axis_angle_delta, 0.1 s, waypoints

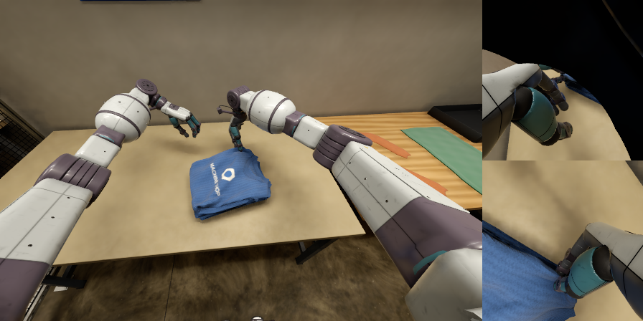R 785 -50 96, -62 -18 -76, 73 22 -65, 0, tips 22 44 154, 30 64 155, 6 64 155. L 838 192 162, -4 -21 -98, 19 96 -21, 24, tips 21 -36 153, 30 -80 155, 6 -80 155. Base. Head -5 48. Camera 178 -7 672, 67 -6 -74, -9 -100 0

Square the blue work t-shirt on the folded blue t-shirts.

right position: 0.1 -0.1 0.0; rotation: -0.11 -0.99 0.04 0.5; gripper: 3.4; thumb: 0.0 -1.5 -0.1; index: -0.1 2.3 0.0; middle: 0.0 1.9 -0.1
left rotation: 0.04 0.01 -1.00 0.8; gripper: 2.4; thumb: 0.0 0.0 0.0; index: 0.0 0.0 0.0; middle: 0.0 0.0 0.0
base: -0.1 0.0 0.0
head: 0.6 -0.2
